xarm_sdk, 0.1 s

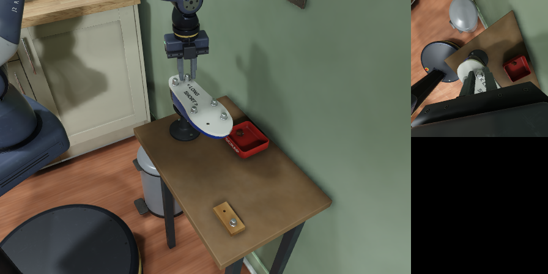R 480 -238 193, 1 -1 -100, 78 -63 1, 23. Camera -147 -753 752, 58 41 -71, 60 -80 3
arm.set_servo_cartesian([480.0, -238.5, 193.1, 179.4, -0.1, 51.1])
arm.set_gripper_position(175)

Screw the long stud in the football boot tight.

arm.set_servo_cartesian([479.8, -239.4, 193.7, 179.3, 0.4, 77.6])
arm.set_gripper_position(171)
